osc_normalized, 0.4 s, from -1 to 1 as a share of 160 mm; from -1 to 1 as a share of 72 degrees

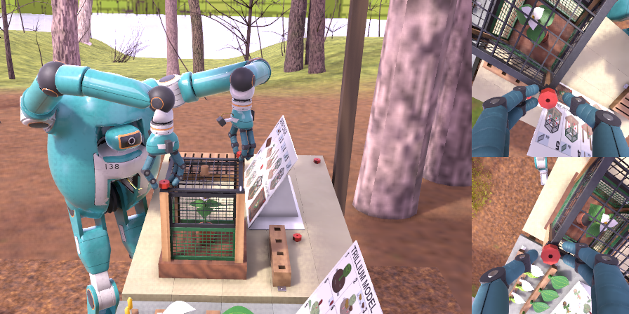R 531 -33 303, 0 0 -100, -1 100 0, 37, tips 0 -28 146, 12 26 146, -12 27 147. L 464 258 301, 0 -1 -100, -100 6 0, 36, tips 0 28 145, 12 -25 146, -12 -27 147. Base. Camera 1767 -597 974, -77 50 -40, 53 85 2

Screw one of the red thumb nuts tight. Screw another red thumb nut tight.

[0.008, 0.008, 0.003, -0.006, 0.005, 0.717, 0.40, 0.000, 0.000, 0.000, 0.000, 0.000, 0.000, 0.000, 0.000, 0.000, 0.006, -0.012, 0.003, 0.005, 0.007, 0.715, 0.41, 0.000, 0.000, 0.000, 0.000, 0.000, 0.000, 0.000, 0.000, 0.000, 0.000, 0.000, 0.000]
